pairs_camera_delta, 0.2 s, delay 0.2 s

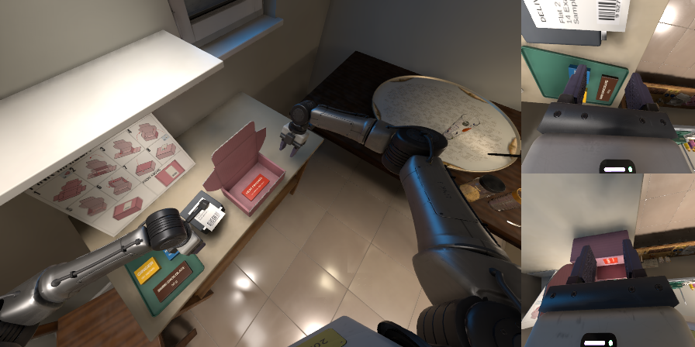R 117 -101 737, -20 66 73, 76 57 -30, 44. L -219 211 555, 0 48 88, 75 58 -32, 62. Base. Head -22 61. Camera 1490, 0 -48 -88

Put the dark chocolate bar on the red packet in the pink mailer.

R: position x=+0 y=+0 z=+0 | L: position x=-68 y=+95 z=-22 rotation rx=-0.1 ry=+1.4 rz=+2.5 | base forward=+0 left=+0 turn_left=+0.0
